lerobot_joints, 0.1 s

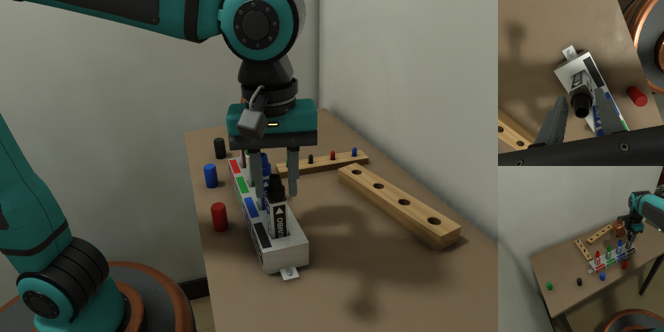R joints 37 -11 116 0 74 -101, 440 -284 126, 0 0 -100, -90 43 0, 35. Camera 266 -667 402, 29 82 -49, 92 -38 -9
{"j1.pos": 36.8, "j2.pos": -11.1, "j3.pos": 116.4, "j4.pos": -0.1, "j5.pos": 74.5, "j6.pos": -101.2, "grip.pos": 32}

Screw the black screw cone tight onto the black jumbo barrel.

{"j1.pos": 36.8, "j2.pos": -11.0, "j3.pos": 116.3, "j4.pos": -0.1, "j5.pos": 74.5, "j6.pos": -94.7, "grip.pos": 20}
